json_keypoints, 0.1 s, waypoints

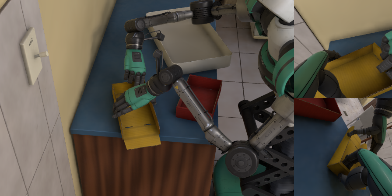R 582 -83 24, 22 8 -97, -22 97 3, 1, tips 16 41 122, 23 57 123, 6 57 123, -10 41 58, -22 41 53. L 582 49 42, 5 -34 -94, -98 -19 1, 96, tips 14 21 118, 20 -112 120, 3 -112 122, -12 -116 116, -31 -124 84. Base. Camera 554 1113 981, -1 -76 -65, -100 2 -1
{"right": {"points": [556.0, -92.9, 140.6, 584.5, -93.3, 23.6, 579.9, -73.0, 24.2], "thumb": [15.6, 41.0, 121.9], "index": [22.8, 57.1, 123.3], "middle": [6.2, 56.5, 123.0], "ring": [-9.7, 41.3, 57.5], "little": [-21.5, 40.5, 52.5]}, "left": {"points": [575.2, 89.2, 155.1, 524.7, 37.7, 43.0, 638.6, 59.6, 41.7], "thumb": [14.4, 20.8, 117.7], "index": [20.0, -112.2, 119.9], "middle": [3.2, -112.0, 122.5], "ring": [-12.1, -115.9, 115.7], "little": [-30.6, -124.2, 84.1]}, "base": [0.0, 0.0, 0.000]}

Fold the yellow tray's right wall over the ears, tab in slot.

{"right": {"points": [556.8, -98.6, 141.6, 583.9, -93.5, 24.5, 579.3, -74.0, 25.9], "thumb": [18.6, 65.2, 110.4], "index": [21.3, 48.9, 120.4], "middle": [5.5, 46.2, 118.0], "ring": [-9.7, 42.1, 56.0], "little": [-21.4, 41.1, 51.2]}, "left": {"points": [575.0, 86.9, 152.6, 524.4, 34.7, 40.9, 638.0, 57.7, 38.9], "thumb": [21.1, 5.7, 122.7], "index": [20.5, -105.5, 122.7], "middle": [3.3, -102.1, 124.5], "ring": [-12.2, -115.7, 115.7], "little": [-30.4, -124.3, 84.1]}, "base": [0.4, -0.1, -0.001]}
